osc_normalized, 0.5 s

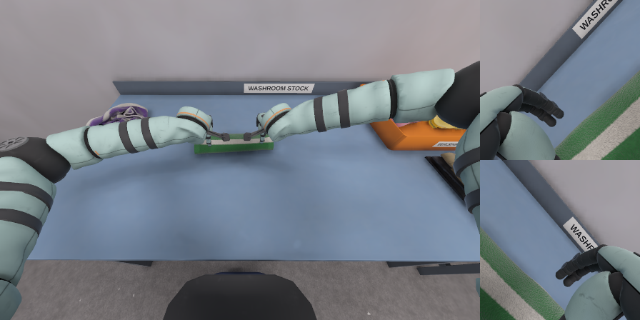R 622 -75 873, 20 1 -98, 98 7 20, 60, tips 13 4 105, 17 76 105, 4 77 105. L 611 109 875, 20 1 -98, -98 -6 -20, 65, tips 13 -1 104, 18 -78 105, 3 -78 105. Base. Head 0 40. Camera 192 0 1278, 60 0 -80, 0 -100 0

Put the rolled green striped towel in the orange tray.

[-0.076, -0.006, -0.082, 0.016, -0.347, 0.001, -0.57, 0.000, -0.020, 0.000, 0.000, 0.009, 0.000, -0.005, 0.006, 0.000, -0.078, -0.003, -0.086, 0.027, -0.346, -0.001, -0.57, 0.000, 0.000, 0.000, 0.000, 0.000, 0.000, 0.000, 0.000, 0.000, 0.000, 0.000, 0.000, 0.000, 0.000]
